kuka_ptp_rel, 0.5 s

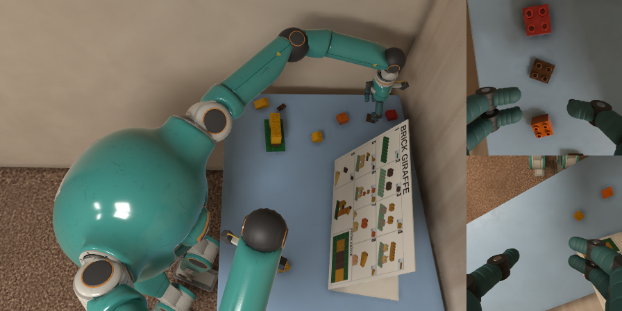R joints 128 52 -47 109 121 -115 7, 365 -75 354, 0 0 -100, 0 100 0, 55, tips 0 -37 145, 12 35 146, -12 35 146. L joints 79 98 -73 60 -71 77 -84, 454 664 66, -2 1 -100, 42 -91 -2, 45, tips 0 32 129, 12 -31 130, -12 -30 130. Torso joints 387. Base. Camera 441 -324 1253, -24 46 -86, 90 43 -2

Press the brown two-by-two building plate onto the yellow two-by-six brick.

R: GRIP(55.8)
L: PTP_REL {A1 -0.55, A2 -0.82, A3 0.10, A4 -1.42, A5 -0.10, A6 -0.35, A7 -5.12}
L: GRIP(45.6)
